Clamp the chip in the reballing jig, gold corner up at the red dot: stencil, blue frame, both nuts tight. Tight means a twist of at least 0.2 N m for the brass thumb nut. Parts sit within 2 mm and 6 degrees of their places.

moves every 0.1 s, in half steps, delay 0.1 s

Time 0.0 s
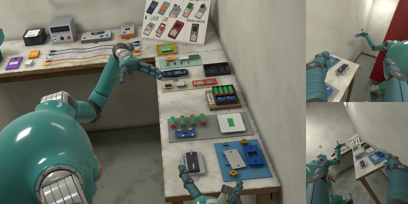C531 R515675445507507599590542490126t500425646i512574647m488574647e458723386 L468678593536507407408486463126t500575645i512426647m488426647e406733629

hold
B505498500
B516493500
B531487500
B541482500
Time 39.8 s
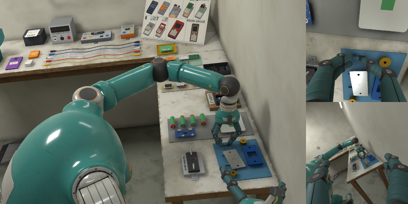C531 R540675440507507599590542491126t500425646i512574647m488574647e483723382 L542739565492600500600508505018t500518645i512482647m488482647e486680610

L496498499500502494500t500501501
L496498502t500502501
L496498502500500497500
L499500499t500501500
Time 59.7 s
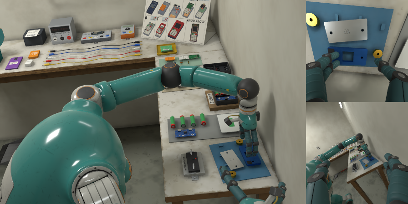C531 R540675440507507599590542491126t500425646i512574647m488574647e483723382 L559734551499600503488496599085t500552646i512450647m488450647e497677590

L501506499
L500510497501502499500
L501512499
L500512500503500500500
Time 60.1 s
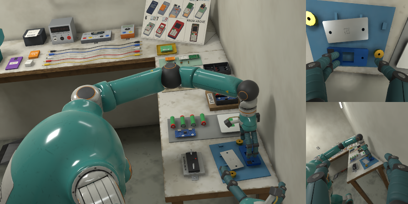C531 R540675440507507599590542491126t500425646i512574647m488574647e483723382 L559735550500600504489496599085t500552646i512450647m488450647e497678590

L500508500
L500504497500500500500
L500504497m500499500
L501504496i500499500
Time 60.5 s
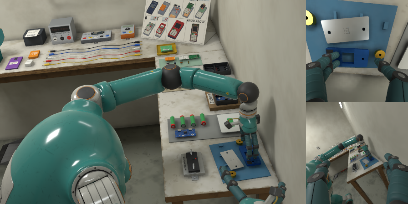C531 R540675440507507599590542491126t500425646i512574647m488574647e483723382 L559736550500600505489495599085t500552646i512450647m488450647e497678590

L501504493
L500504492i500498500
L500504492m500498499
L501504493
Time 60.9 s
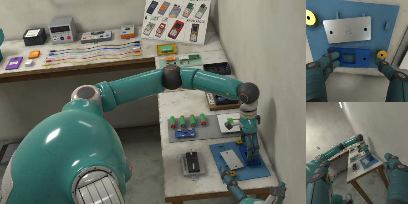C531 R540675440507507599590542491126t500425646i512574647m488574647e483723382 L560736549500600505489495599084t500552646i512450647m488450647e497678589

Li500497500
L500502497m500499500
L500502497m500501501
Li500497500
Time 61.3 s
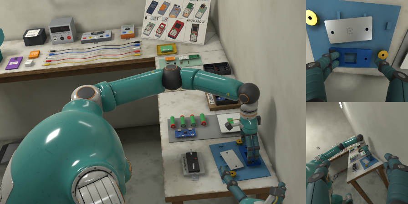C531 R540675440507507599590542490126t500425646i512574647m488574647e483723382 L560736548500600505489495599086t500552646i512450647m488448646e498678588

Li500497500m500501500
hold
L501502496
L501502493
L500500492
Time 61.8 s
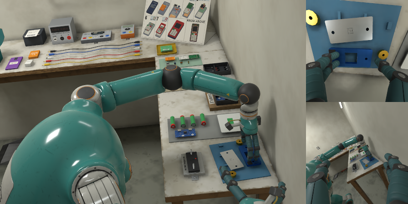C531 R540675440507507599590542491126t500425646i512574647m488574647e483723382 L560736548500600505489495599085t500552646i512449647m488449646e498678588

L501500493i500497500
L501502493
L501502496
L501502496i500499500
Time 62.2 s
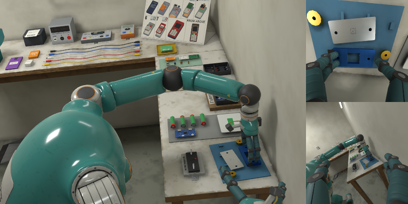C531 R540675440507507599590542491126t500425646i512574647m488574647e483723382 L560737546500600505489495599086t500552646i512447647m488449646e498678587

L501500496
L501500496i500500501
L500500494i500501500
L500502494
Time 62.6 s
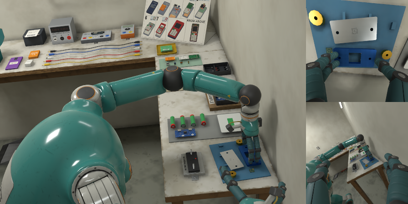C531 R540675440507507599590542491126t500425646i512574647m488574647e483723382 L560736545500600505489495599086t500552646i512447647m488449646e498678586

L501502496
L501500496
L501500496
L501500496
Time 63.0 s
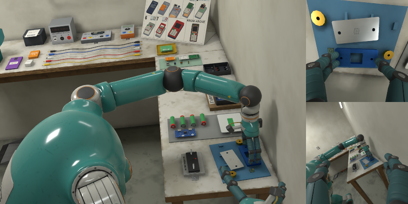C531 R540675440507507599590542491126t500425646i512574647m488574647e483723382 L560736544500600505489495599085t500552646i512449647m488449646e499678585

L501502496
L501500496
L501500496
L500500497i500501500
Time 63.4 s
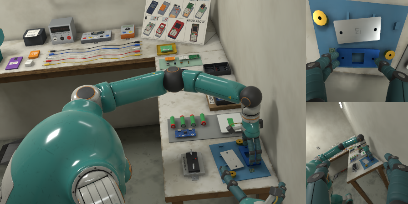C531 R540675440507507599590542490126t500425646i512574647m488574647e483723382 L560737543500600505489495599086t500552646i512449647m488449646e499678584

hold
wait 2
L499502501
L499502504
L500500506
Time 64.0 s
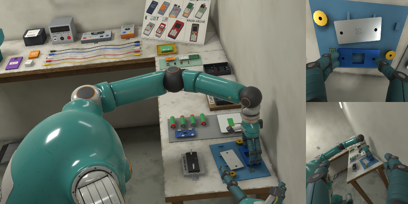C531 R540675440507507599590542491126t500425646i512574647m488574647e483723382 L560737543500600505489495599086t500552646i512449646m488449646e499679584

L500500508
L499502510
L499502510
L499500510i500501500
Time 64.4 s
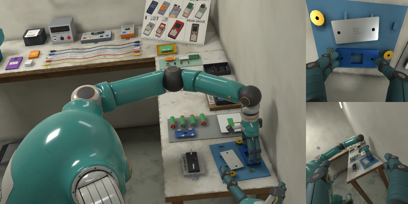C531 R540675440507507599590542491126t500425646i512574647m488574647e483723382 L560737545500600505489495599086t500552646i512448646m488448646e498679586

L499500507
hold
L500496500
L500490497
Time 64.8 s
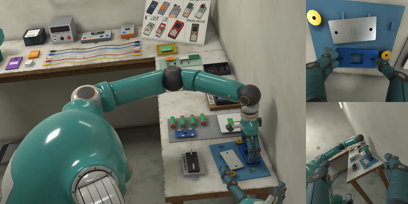C531 R540675440507507599590542491126t500425646i512574647m488574647e483723382 L560737546500600505489495599086t500552646i512449646m488449646e498679587

L501484493
L501480490
L501486493
L500496497
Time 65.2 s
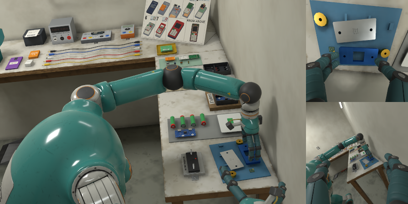C531 R540675440507507599590542491126t500425646i512574647m488574647e483723382 L560733545500600505489495599086t500552646i512449646m488449646e499677585

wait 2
L501500499t500496500i500505500m500505500
L500500497t500488500i500513500m500513500
L500500494
L500500492i500512500m500513500
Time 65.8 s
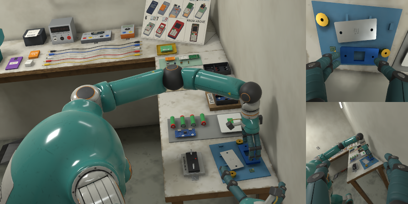C531 R540675440507507599590542491126t500425646i512574647m488574647e483723382 L560733544500600505489495599072t500545646i512456646m488456646e499677585

L499500489t500496499i500512500m500512500
L499500489t500497500i500512500m500512500
L499500486497500500500t500489500i500512500m500512500
L499500483t500488500i500512500m500512500
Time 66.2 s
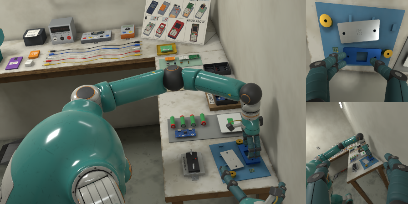C531 R540675440507507599590542491126t500425646i512574647m488574647e483723382 L560733542500600505489495599054t500539645i512468647m488468646e499677584

L500502482t500488500i500512500m500512500
L500500482t500488500i500512500m500512500
L499500483t500488500i500505500m500505500
L499500483497500500500t500488500i500505500m500505500
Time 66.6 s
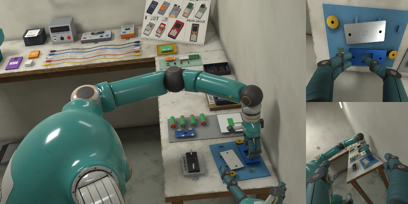C531 R540675440507507599590542491126t500425646i512574647m488574647e483723382 L560733538500600504489496599024t500524646i512483647m488483647e500677581

L499500483t500498499i500503499
L499500483t500496498i500507498m500507498
L500500482t500498500i500501500m500501500
L500500482t500494499i500502499m500502499
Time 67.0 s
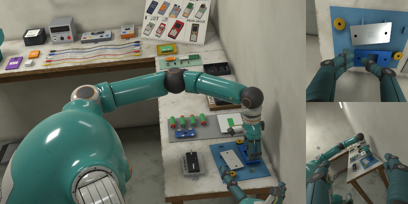C531 R540675440507507599590542490126t500425646i512574647m488574647e483723382 L560733535500600503489497599014t500517645i512487646m488486646e500677579

L499500483t500493498i500502499m500502499
L499500483497498500500t500501500i500499500m500500501
L499500483t500499500i500501500m500502500
L499500483t500503502i500498502m500498501
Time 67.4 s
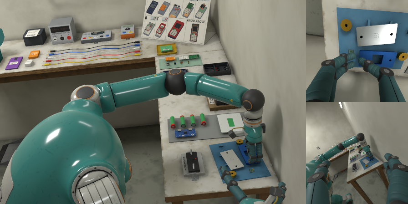C531 R540675440507507599590542491126t500425646i512574647m488574647e483723382 L560733531500600502488498599005t500511643i512489645m488489645e501677577

L499500483
L499500486i500498501
L498500490
L500500492
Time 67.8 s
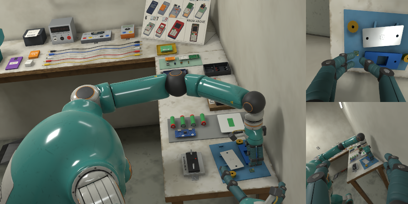C531 R540675440507507599590542491126t500425646i512574647m488574647e483723382 L559733527500600502488498599010t500514645i512487647m488487646e502677574

hold
L500500497
hold
hold
hold
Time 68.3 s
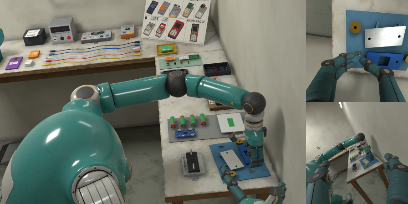C531 R540675440507507599590542491126t500425646i512574647m488574647e483723382 L559733526500600502488498599010t500514645i512487647m488487646e502677573

L500502500497500500500
L500506500
L500514500
L500518500500502500500
L500520500
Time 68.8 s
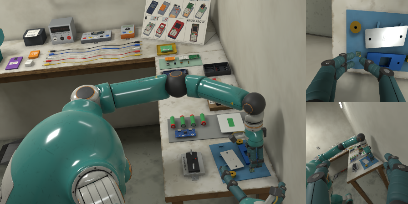C531 R540675440507507599590542490126t500425646i512574647m488574647e483723382 L559735526500600500488500599010t500514645i512487647m488487646e502678574

L500522500
L500522500
L500520500
L500514500
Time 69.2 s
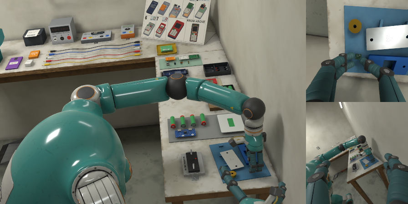C531 R540675440507507599590542490126t500425646i512574647m488574647e483723382 L559740526500600500489500599010t500514645i512487647m488487646e502681574

L500508500
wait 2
Lt500496500i500505500m500504500
hold
Lt500495500m500504500
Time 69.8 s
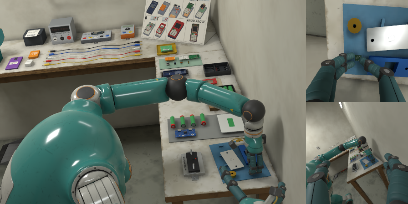C531 R540675440507507599590542490126t500425646i512574647m488574647e483723382 L559741526500600500489500599010t500514645i512487647m488487646e502681574

Lt500495500i500506500m500505500
Lt500495500i500505500m500505500
Lt500494500i500505500m500505500
Lt500497499i500501500m500501500
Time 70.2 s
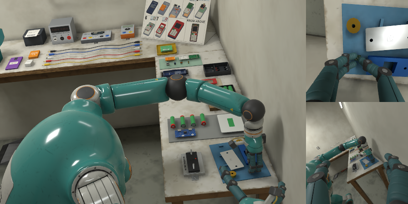C531 R540675440507507599590542491126t500425646i512574647m488574647e483723382 L559740526500600501489499599000t500511646i512494647m488494647e502681574

Lt500493497i500504498m500503498
Lt500490495i500506497m500505497
Lt500488495i500508496m500506497
L500504494i500508497
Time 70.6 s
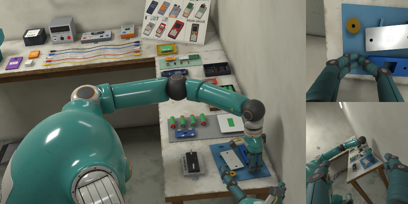C531 R540675440507507599590542491126t500425646i512574647m488574647e483723382 L559740526500600501489499599000t500510646i512494647m488498645e502681574

L500498494
L500484497m500502500
L500468500t500490496
L493456502
